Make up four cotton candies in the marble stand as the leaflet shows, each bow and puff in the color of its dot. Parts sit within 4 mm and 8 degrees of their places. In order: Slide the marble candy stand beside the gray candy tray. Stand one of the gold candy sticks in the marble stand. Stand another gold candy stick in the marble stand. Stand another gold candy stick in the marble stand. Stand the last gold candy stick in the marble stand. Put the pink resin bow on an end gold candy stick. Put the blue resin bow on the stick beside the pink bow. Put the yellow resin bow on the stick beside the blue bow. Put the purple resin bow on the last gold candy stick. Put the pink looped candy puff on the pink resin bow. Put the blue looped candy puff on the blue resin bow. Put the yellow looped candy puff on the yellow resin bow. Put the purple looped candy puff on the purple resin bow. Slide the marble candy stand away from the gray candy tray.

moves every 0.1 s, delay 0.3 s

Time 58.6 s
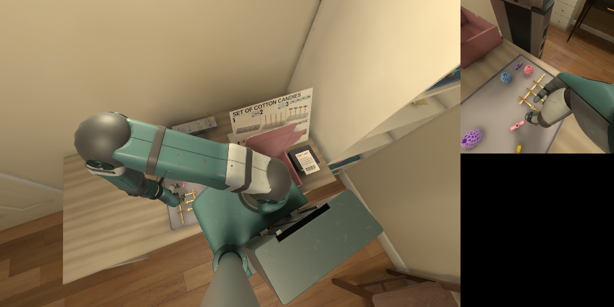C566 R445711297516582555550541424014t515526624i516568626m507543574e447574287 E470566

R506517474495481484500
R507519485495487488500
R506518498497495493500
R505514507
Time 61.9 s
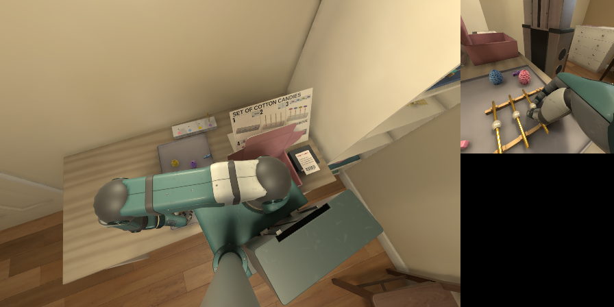C566 R451731281527579555585507448002t515533624i517558626m507543569e440606270 E470566

R498483507500503503500
R498481515500507506500m500500497
R497479527501512512500
R495479537501516516500
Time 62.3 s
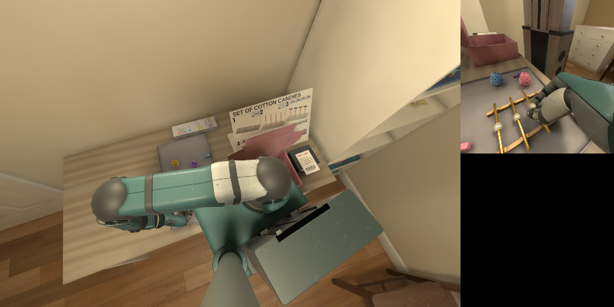C566 R451728281527579555585507448002t515533624i517558626m507543566e440603270 E470566

R495481542502518518500m500501499
R495483544503519518500
R495484545504519518500
R495485545505518519500
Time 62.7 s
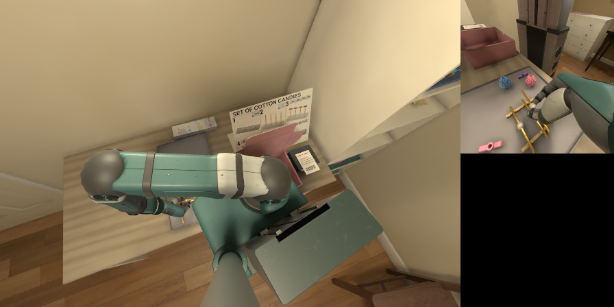C566 R449719292522583551573521435002t515533624i517558626m507543563e442587283 E470566

R495487546506518518500
R496488546507517517500
R498489547507517517500
R500490548508517517500
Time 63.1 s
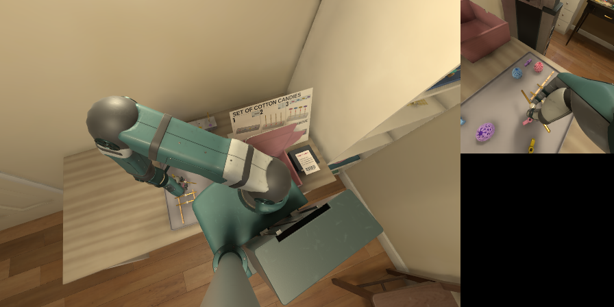C566 R447712312513586550542541419003t515533624i517558626m507544563e450572302 E470566

R503492549509516517500
R505493550510515516500
R507494551510515515500
R509494552511515515500
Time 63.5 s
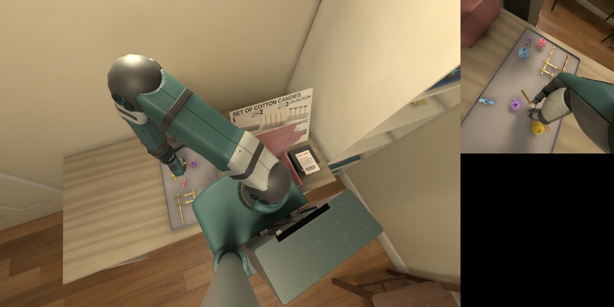C566 R446707334505582557507556418003t515533624i517558626m507544563e461564316 E470566

R512495552512515515500t502509498i500491497m500501500
R514497551513514514500
R514499550513513514500
R513501550514513514500
